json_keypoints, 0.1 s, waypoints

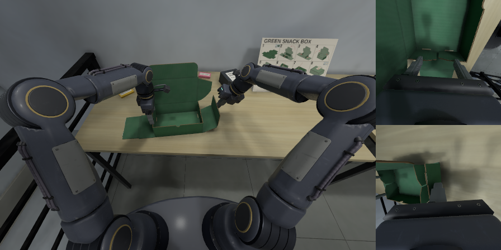R 559 -204 99, 20 40 -89, 3 -91 -41, 0. L 535 123 85, 0 0 -100, -100 0 0, 80. Base. Head -5 52. Camera 46 -8 614, 61 -5 -79, -9 -100 0
{"right": {"points": [534.5, -252.9, 205.9, 558.8, -195.3, 103.0, 559.3, -213.6, 94.9]}, "left": {"points": [534.7, 123.1, 205.3, 484.8, 123.3, 85.3, 584.5, 123.6, 85.2]}, "base": [0.0, 0.0, 0.000], "head": [-0.086, 0.907]}

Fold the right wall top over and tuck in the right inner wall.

{"right": {"points": [526.1, -209.8, 225.3, 556.2, -139.5, 128.1, 557.7, -195.6, 106.6]}, "left": {"points": [536.7, 124.2, 192.7, 484.6, 124.3, 73.6, 584.8, 124.7, 71.9]}, "base": [0.0, -0.1, 0.000], "head": [-0.076, 0.912]}
